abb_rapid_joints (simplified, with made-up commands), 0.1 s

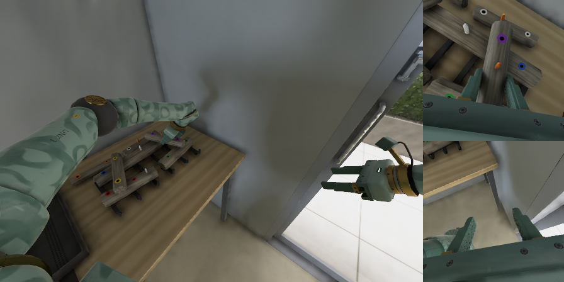R joints 105 64 -114 107 -77 38 -43, 522 -217 193, 34 61 -71, 87 -49 0, 66. L joints 93 32 -113 61 -146 106 92, 590 414 109, -2 61 -79, 100 2 0, 39. Torso joints 333. Base. Head 20 41. Camera 147 28 577, 71 25 -66, 34 -94 0
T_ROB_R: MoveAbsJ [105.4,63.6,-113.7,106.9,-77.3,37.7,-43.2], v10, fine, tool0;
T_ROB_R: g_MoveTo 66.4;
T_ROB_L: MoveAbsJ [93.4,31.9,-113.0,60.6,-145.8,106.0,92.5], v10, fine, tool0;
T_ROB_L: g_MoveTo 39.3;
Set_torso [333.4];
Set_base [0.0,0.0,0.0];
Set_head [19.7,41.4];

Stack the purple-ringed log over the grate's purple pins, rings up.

T_ROB_R: MoveAbsJ [105.4,63.7,-113.7,106.9,-77.3,37.7,-43.2], v10, fine, tool0;
T_ROB_L: MoveAbsJ [92.7,31.5,-112.8,59.8,-145.9,105.4,92.7], v40, fine, tool0;
T_ROB_L: g_MoveTo 29.2;
Set_base [0.2,0.0,0.0];
Set_head [19.6,41.4];
